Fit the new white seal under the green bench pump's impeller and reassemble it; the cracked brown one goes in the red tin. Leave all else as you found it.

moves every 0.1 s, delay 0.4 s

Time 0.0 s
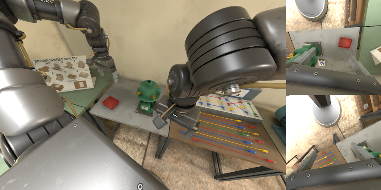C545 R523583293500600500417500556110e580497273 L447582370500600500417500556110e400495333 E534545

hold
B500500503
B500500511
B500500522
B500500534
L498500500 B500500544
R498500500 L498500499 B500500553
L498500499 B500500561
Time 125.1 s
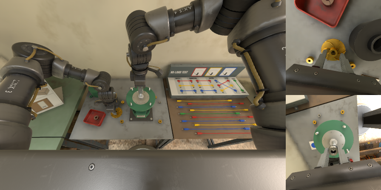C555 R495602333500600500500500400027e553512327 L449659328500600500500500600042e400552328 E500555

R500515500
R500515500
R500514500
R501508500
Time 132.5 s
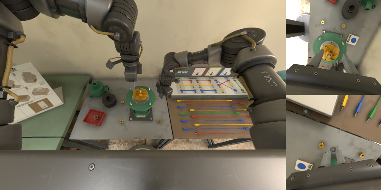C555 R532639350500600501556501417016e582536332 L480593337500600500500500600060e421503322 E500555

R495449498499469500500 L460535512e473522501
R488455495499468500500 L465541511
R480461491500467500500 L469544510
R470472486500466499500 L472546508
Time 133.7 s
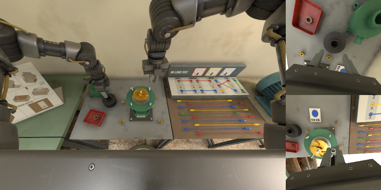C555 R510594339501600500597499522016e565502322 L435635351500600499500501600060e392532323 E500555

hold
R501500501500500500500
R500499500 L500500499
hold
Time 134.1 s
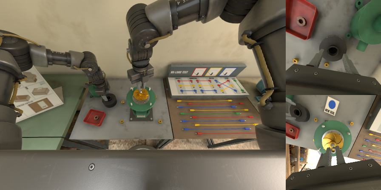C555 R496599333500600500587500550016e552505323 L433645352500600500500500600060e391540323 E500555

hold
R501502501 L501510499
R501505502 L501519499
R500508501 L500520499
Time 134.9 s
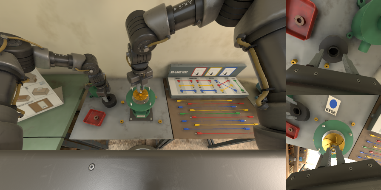C555 R495602333500600500586500550016e551506324 L432649351500600500500500600060e391543324 E500555

R500500501501551500500e502508502
R500500501500533500500
R500500501500512500500
hold
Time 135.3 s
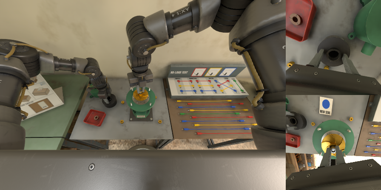C555 R495605333500600500598500520016e551510326 L432653351500600500500500600060e391548324 E500555

hold
R500500501501500500510
R500500501501500500508
hold
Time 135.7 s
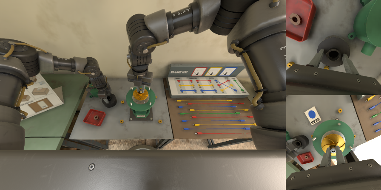C555 R495604333500600500596500471016e552512327 L433652351500600500500500600060e391547324 E500555

hold
R499500501
R499500506
R498500509
R495500496
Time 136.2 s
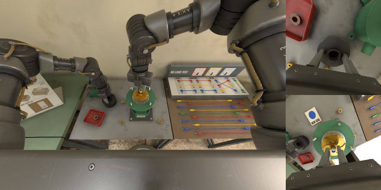C555 R495604333500600500596500471024e552512326 L433652351500600500500500600060e391547324 E500555

R493500481
R498500481
R505500491
R510500509
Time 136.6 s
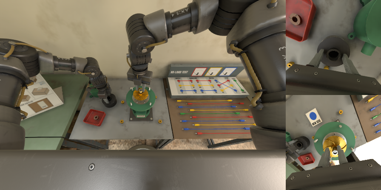C555 R495604335500600500596500471024e552512327 L433652351500600500500500600060e391547324 E500555

R510500522
R502500520
R494500509
R489500490
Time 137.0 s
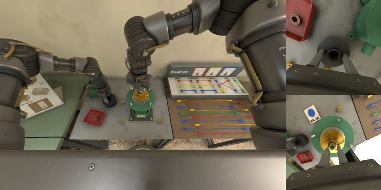C555 R495604329500600501596500471024e552512327 L433652351500600500500500600060e391547324 E500555

R491500477
R497499479
R505499491
R510500510e510497500
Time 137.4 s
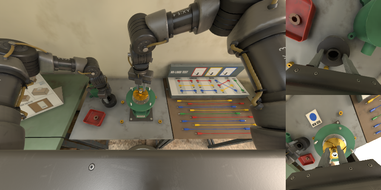C555 R495604336500600500596500471024e552513326 L432652351500600500500500600060e390547324 E500555

R510501522
R503500520
R494500508
R489500490
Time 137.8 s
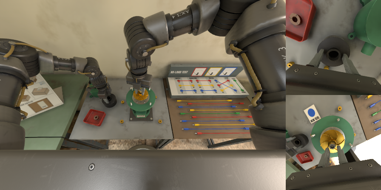C555 R495604329500600501596500471024e552513327 L433652351500600500500500600060e391547324 E500555

R490500477
R497500479
R506500491
R511500510
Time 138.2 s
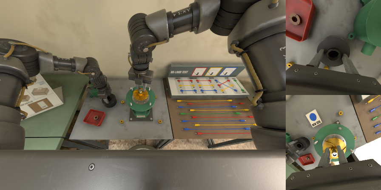C555 R495604336500600500596500471024e552512326 L432652351500600500500500600060e390547324 E500555

R510500523
R503500520
R495500508
R489500490
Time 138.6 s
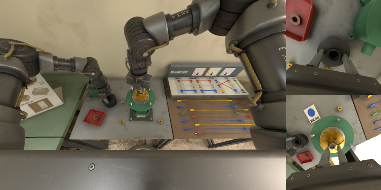C555 R495604330500600501596500471024e553512327 L433652351500600500500500600060e391547324 E500555

R490499477
R497499480
R505499492
R510500510
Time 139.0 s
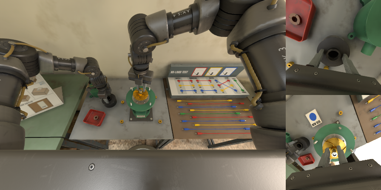C555 R495604336500600500596500471024e552513327 L432652351500600500500500600060e390547324 E500555

R510501522e507499501
R502501520
R495500509
R489500490
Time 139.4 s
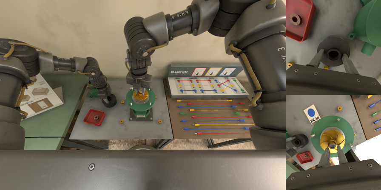C555 R495604329500600501596500471024e552513327 L433652351500600500500500600060e391547324 E500555

R490499477
R497499479
R506500492
R511500510
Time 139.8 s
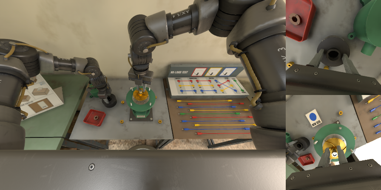C555 R495605335500600500596500471024e551513327 L432653351500600500500500600060e391547324 E500555

R510500522
R503500520
R493500508
R488500489
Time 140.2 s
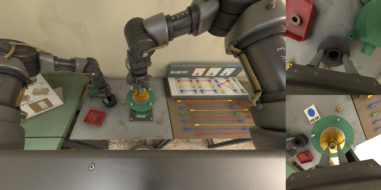C555 R495605329500600501596500471024e552513327 L433653351500600500500500600060e391547324 E500555

R490500477
R497500480
R506500492
R511500510
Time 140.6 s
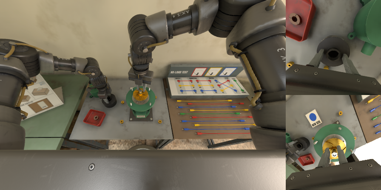C555 R495605336500600500596500471024e552514327 L432653351500600500500500600060e390547324 E500555

R510500522e507498500
R502500520
R495500508
R489500490
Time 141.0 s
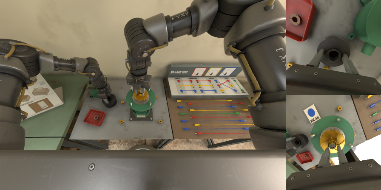C555 R496605330500600501596500471024e554514327 L433653351500600500500500600060e391547324 E500555

R491500477
R497499479
R505499491
R510500510
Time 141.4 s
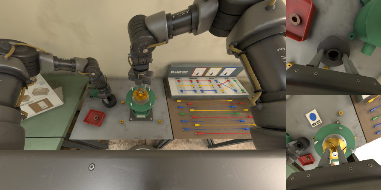C555 R495605335500600500596500471024e551513327 L432653351500600500500500600060e391547324 E500555

R510501523
R503501520
R494500508
R489499490
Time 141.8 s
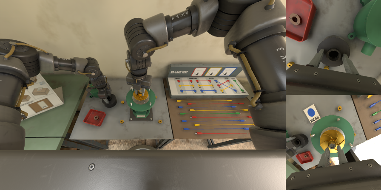C555 R496605330500600501596500471024e553513327 L433653351500600500500500600060e391547324 E500555

R490499477
R497500479
R505500491
R510500510
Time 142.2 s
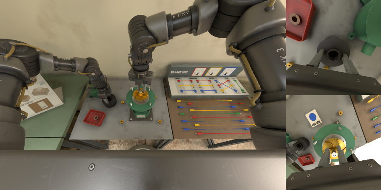C555 R495605336500600500596500471024e552514327 L432653351500600500500500600060e390547324 E500555

R510500523
R503500520
R494500508e491498498
R489500490e488497497
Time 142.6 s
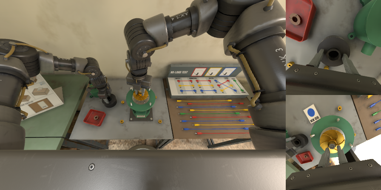C555 R495605329500600501596500471024e552514327 L433653351500600500500500600060e391547324 E500555

R490500477
R496499479
R505499491
R511500510
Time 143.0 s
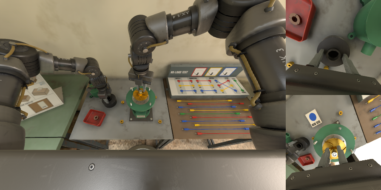C555 R495605336500600500596500471024e552514327 L432653351500600500500500600060e390547324 E500555

R510500522
R505500517
R499500506
hold
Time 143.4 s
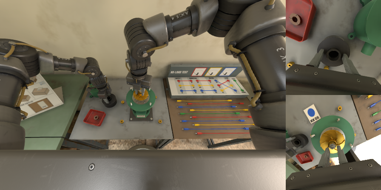C555 R495605330500600501596500471024e553513327 L433652351500600500500500600060e391547324 E500555

R498500498
hold
R500500500
R500500501
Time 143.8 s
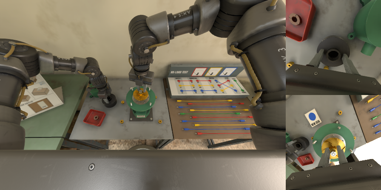C555 R496605335500600500596500471024e553514327 L432652351500600500500500600060e391547324 E500555

R498500503
R495500502
R493500490
R492500478
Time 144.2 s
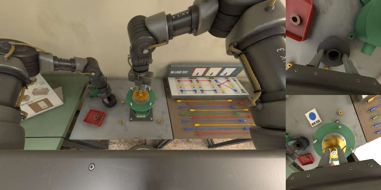C555 R496605335500600500596500471024e553514327 L433652351500600500500500600060e391547324 E500555

R497499480
R505499491
R511500510
R511501523
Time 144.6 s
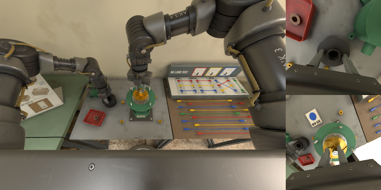C555 R494605333501600500596499471024e550514327 L432652351500600500500500600060e390547324 E500555

R502500520
R494500508
R489500489
R491500477e490496497
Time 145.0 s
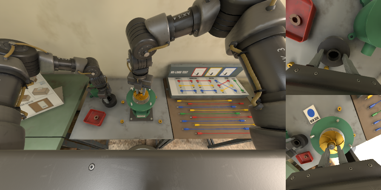C555 R496605331500600501596500471024e554514328 L433652351500600500500500600060e391547324 E500555

R497500479
R505499491
R510499510
R510500523
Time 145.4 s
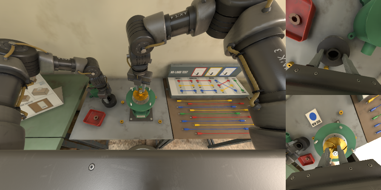C555 R495605334501600500596499471025e551514327 L432652351500600500500500600060e391547324 E500555

R502501520
R494500508
R489499490
R490499477
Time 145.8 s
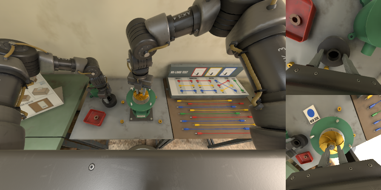C555 R496605331500600501596500471024e553513327 L433652351500600500500500600060e391547324 E500555

R496500477
R504500489
R510500508
R511500522
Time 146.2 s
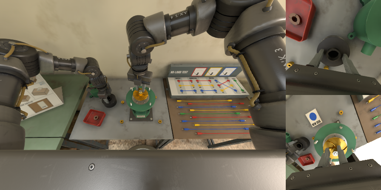C555 R495605335501600501596499471025e551514327 L432653351500600500500500600060e391547324 E500555

R505500519
R499500507
R496500495
R496500490
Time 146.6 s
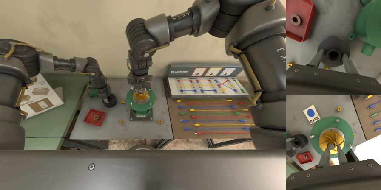C555 R496605331500600501596500472024e554514328 L433652351500600500500500600060e391547324 E500555

R497500493
R499500497
hold
hold
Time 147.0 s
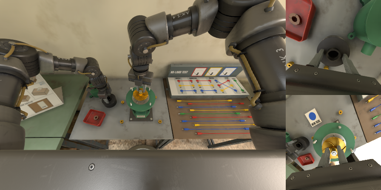C555 R496605334500600500596500471024e553514327 L433652351500600500500500600060e391547324 E500555

R500500500500500500476
hold
hold
hold
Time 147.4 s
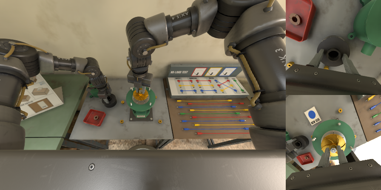C555 R495605332500600500596500471024e552514327 L433652351500600500500500600060e391547324 E500555

R500500500500503500500
R500500500500518500500
R500500500500534500500e501501501
R500500500500542500500e499495498
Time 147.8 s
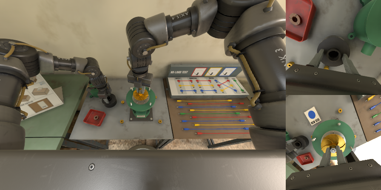C555 R495605333500600500596500471018e552514327 L433652351500600500500500600060e391547324 E500555

R500500500500543500500
R499500499500543500500e501503501
R500500500500543500500e500499500
R500500500500542500500e499495498
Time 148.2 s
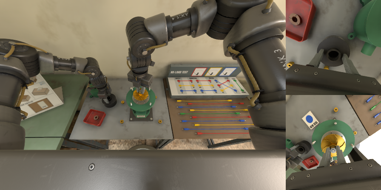C555 R495605333500600500586500449018e552515328 L433653351500600500500500600060e391547324 E500555

R500500500500540500500
R500499500500526500500
hold
hold
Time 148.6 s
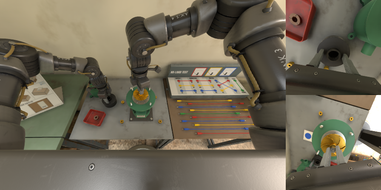C555 R495605332500600500538500408017e552514327 L433652351500600500500500600060e391547324 E500555

hold
R501500500500501500518 L500500500500500500460
L500500500500500500460
L500500499500500500460
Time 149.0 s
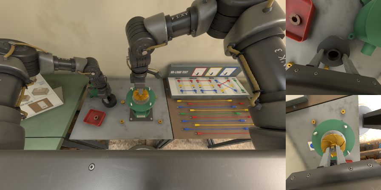C555 R495605332500600500501500400018e552515327 L433652351500600500500500600060e391547324 E500555

L500500500500500500460
L500500500500500500490
L500500500500500500490
R500495499 L500496500500500500490
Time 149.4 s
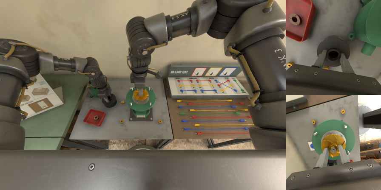C555 R495605333500600500501500400036e552515328 L433652351500600500500500600043e391547324 E500555

R500487499 L500488500
R505478496500501500500 L501475500
R514470490500503500500e516472489 L503462498
R526474482500506500500e527468487 L506453498
R538486473500508500500e537479491 L510449496
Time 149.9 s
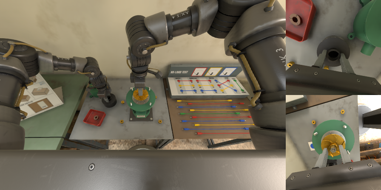C555 R495604332500600500500500400036e552514327 L432651351500600500500500600043e391547324 E500555

R545498469500510500500e543493496 L515448495
R547505469500511500500e543500497 L519449495
R543515471499512500500e536507500 L520450495
R538527474499513500500 L520450494
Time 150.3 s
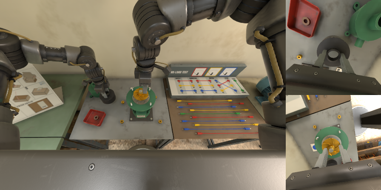C555 R506593325500600500493500400036e564503323 L435632350501600500500500600043e389534322 E500555

R527539481500513500500 L521452494e515464494
R515548489500513500500 L523453493e521457491
R507553495499512499500 L528456492e524460492
R503556498499511499500 L535461490e527470496
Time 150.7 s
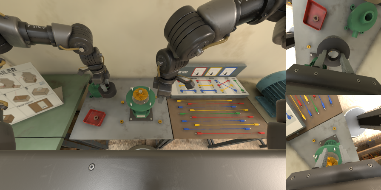C555 R522598314500600500477500403036e576503322 L442613348500600500500500600043e391523320 E500555

R501554500500509500500 L541471488e531480500
R500551500501506500500 L547480486e536486503
R500549500501504500500 L551488485e540491506
R500547500e500549504 L552495484e542495507
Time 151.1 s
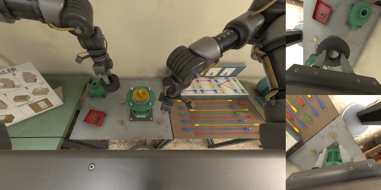C555 R528619310500600500459500409036e579519328 L453593345500600500499500600043e400506317 E500555

R500542500e504546501 L552500484e543499506
R501537500e503538499 L552503485e545502505
R501526500e501523498 L542509487e538506505
L527518491
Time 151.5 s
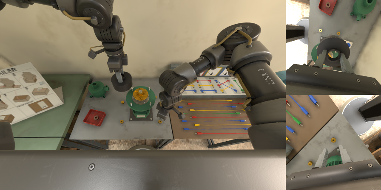C555 R528641310501600500452500412036e575540333 L473585339500600500499500600043e415499318 E500555

R499502499 L512518496
R498499500 L503509499
hold
hold
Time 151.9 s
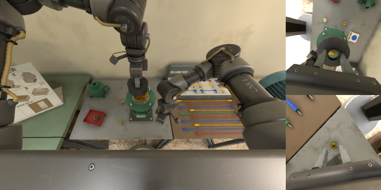C555 R528655310500600500452500412036e575556333 L493588333500600500500500600043e433500321 E500555

hold
hold
R501511500 L499503500
R502520499 L499506500
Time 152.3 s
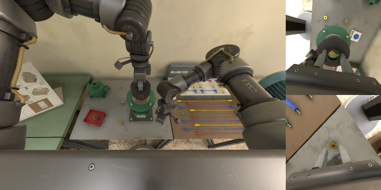C555 R528655310501600500452500412036e576557333 L495592332500600500499500600043e437503322 E500555

R502521499 L499510500
R502515499 L500513500
R501508499 L500514500
L500514500
